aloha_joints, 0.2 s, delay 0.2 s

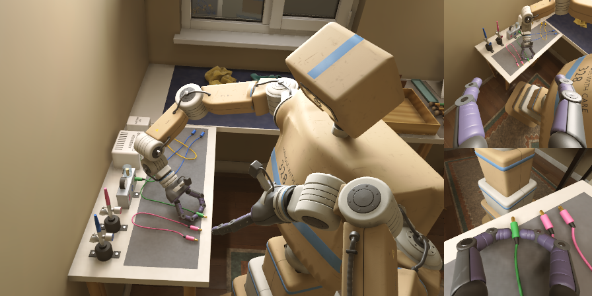R joints 75 36 -108 68 -69 49 77, 285 -221 2, -53 59 -61, 74 67 0, 11, tips 0 -18 129, 0 10 130. L joints 109 41 -41 142 -78 26 -114, 269 89 388, 24 -66 -71, -85 -50 18, 126, tips 0 75 146, 0 -74 147. Torso joints 483. Base. Camera 471 552 945, -24 -74 -63, -96 26 6
[1.905, 0.714, -0.719, 2.472, -1.363, 0.455, -1.991, 1.00, 0.000, 0.075, 0.146, 0.000, -0.074, 0.147, 1.301, 0.629, -1.887, 1.192, -1.200, 0.847, 1.347, 0.08, 0.000, -0.018, 0.129, 0.000, 0.010, 0.130, 0.483, 0.000, 0.000, 0.000]

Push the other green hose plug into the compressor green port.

[1.905, 0.714, -0.720, 2.470, -1.364, 0.455, -1.994, 1.00, 0.000, 0.075, 0.146, 0.000, -0.074, 0.147, 1.297, 0.628, -1.892, 1.186, -1.198, 0.847, 1.343, 0.00, 0.000, 0.003, 0.117, 0.000, -0.017, 0.108, 0.483, 0.000, 0.000, 0.000]
